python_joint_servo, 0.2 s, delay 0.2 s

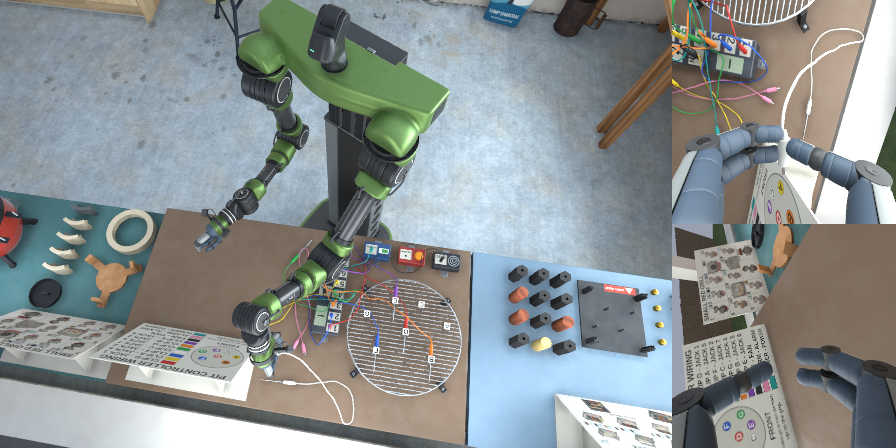R joints -12 -20 121 -69 -17 -122, 551 -198 978, 81 -15 -57, -58 -7 -81, 22, tips 0 -20 129, 12 20 131, -12 19 131. L joints -2 38 91 -29 -102 -159, 655 265 1076, -15 12 -98, 81 58 -6, 3, tips 0 11 126, 12 -9 129, -12 -11 130. Torso joints 643. Base. Camera 676 509 2389, -32 -25 -91, -61 79 0
right.servo_j([-0.205, -0.344, 2.110, -1.208, -0.293, -2.123])
right.gripper.move(0.022)
right.move_thumb(0.000, -0.020, 0.129)
right.move_index(0.012, 0.020, 0.131)
right.move_middle(-0.012, 0.019, 0.131)
left.servo_j([-0.043, 0.663, 1.595, -0.514, -1.772, -2.781])
left.gripper.move(0.003)
left.move_thumb(0.000, 0.011, 0.126)
left.move_index(0.012, -0.009, 0.129)
left.move_middle(-0.012, -0.011, 0.130)
torso.move(0.643)
base.move(0.000, 0.000, 0.000)

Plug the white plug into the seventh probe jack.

right.servo_j([-0.205, -0.343, 2.109, -1.208, -0.293, -2.123])
right.move_index(0.012, 0.021, 0.131)
left.servo_j([-0.196, 0.467, 1.991, -0.793, -1.951, -2.850])
left.gripper.move(0.000)
left.move_thumb(0.000, 0.002, 0.121)
left.move_index(0.012, -0.001, 0.125)
left.move_middle(-0.012, -0.002, 0.125)
